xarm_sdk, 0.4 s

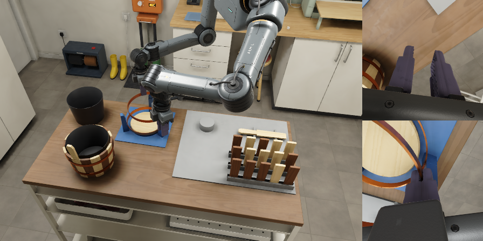R 437 -149 157, -1 10 -100, 7 -99 -10, 3. L 420 270 280, 1 0 -100, -25 97 0, 25. Base. Camera 579 1110 1155, -19 -69 -69, -96 26 1
right.set_servo_cartesian([436.7, -149.0, 156.8, -174.4, 0.3, 4.3])
right.set_gripper_position(31)
left.set_servo_cartesian([420.3, 270.1, 280.2, -180.0, 0.4, -165.7])
left.set_gripper_position(230)
base.move(0.0, 0.0, 0.0)

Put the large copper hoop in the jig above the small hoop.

right.set_servo_cartesian([457.6, -155.8, 157.7, -174.1, 0.1, 4.3])
right.set_gripper_position(0)
left.set_servo_cartesian([421.0, 270.1, 280.3, -180.0, 0.3, -165.7])
base.move(0.1, 0.0, 0.0)
